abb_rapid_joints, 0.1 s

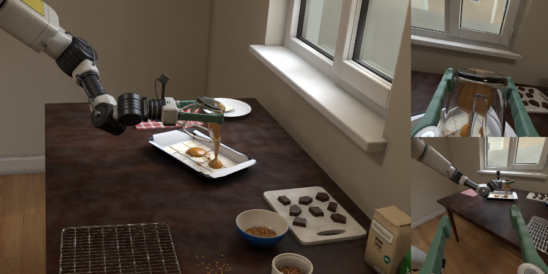R joints 48 52 -28 130 -43 16 -131, 422 -83 292, 7 98 -17, 99 -5 11, 124. L joints 65 42 -64 76 67 -48 39, 748 591 189, 74 67 -3, 67 -74 0, 105. Torso joints 424. Camera 1495 -806 794, -44 80 -40, 86 51 6
T_ROB_R: MoveAbsJ [48.2,52.4,-27.8,130.0,-42.8,16.2,-131.1], vmax, fine, tool0;
T_ROB_R: g_MoveTo 124.0;
T_ROB_L: MoveAbsJ [65.1,41.6,-63.9,76.4,67.0,-48.2,39.3], vmax, fine, tool0;
T_ROB_L: g_MoveTo 105.0;
Set_torso [424.3];

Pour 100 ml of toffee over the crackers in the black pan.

T_ROB_R: MoveAbsJ [48.1,52.5,-27.8,130.1,-42.7,16.2,-131.1], vmax, fine, tool0;
T_ROB_L: MoveAbsJ [65.1,41.8,-63.8,76.9,67.1,-48.5,39.0], vmax, fine, tool0;
T_ROB_L: g_MoveTo 95.9;
